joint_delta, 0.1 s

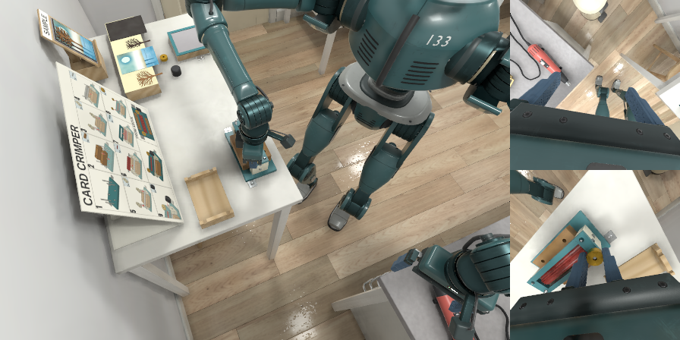R joints 98 42 -110 109 -89 74 -57, 428 -170 86, 0 0 -100, 85 53 0, 25. L joints 98 53 -90 91 -85 96 -142, 498 299 202, 0 0 -100, 0 -100 0, 110. Torso joints 423. Base. Camera 761 78 832, -37 -27 -89, -61 79 1

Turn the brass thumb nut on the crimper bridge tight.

R501499495499499495800492 L498500499501499497500500 T502
